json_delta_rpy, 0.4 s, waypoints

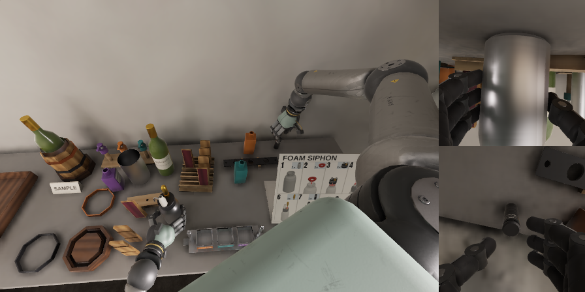R 523 -624 113, 12 -2 -99, 12 99 0, 35, tips 0 -28 144, 23 25 146, 0 25 146, -23 26 146. L 448 -19 66, 73 -55 -40, 61 79 1, 67, tips 0 45 145, 23 -39 146, 0 -39 146, -23 -37 146. Base. Head -30 50. Camera 120 -41 784, 56 -32 -77, -50 -87 0

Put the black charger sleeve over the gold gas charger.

{"right": {"position": {"x": 3.2, "y": -0.9, "z": -41.7}, "rotation": {"roll": 0.0, "pitch": -0.2, "yaw": 0.0}, "grip": 0.26, "thumb": {"thumb_x": 0.0, "thumb_y": 0.7, "thumb_z": 0.6}, "index": {"index_x": 0.0, "index_y": -0.7, "index_z": -0.1}, "middle": {"middle_x": 0.0, "middle_y": 0.2, "middle_z": 0.1}, "ring": {"ring_x": 0.0, "ring_y": -1.0, "ring_z": 0.1}}, "left": {"position": {"x": -0.5, "y": -0.1, "z": -0.6}, "rotation": {"roll": 0.0, "pitch": -0.2, "yaw": -0.1}, "grip": 0.41, "thumb": {"thumb_x": 0.0, "thumb_y": -31.2, "thumb_z": -5.4}, "index": {"index_x": 0.0, "index_y": 17.6, "index_z": -3.0}, "middle": {"middle_x": 0.0, "middle_y": 17.3, "middle_z": -2.3}, "ring": {"ring_x": 0.0, "ring_y": 15.3, "ring_z": -2.6}}, "base": {"forward": 0.0, "left": -0.1, "turn_left": 0.0}}
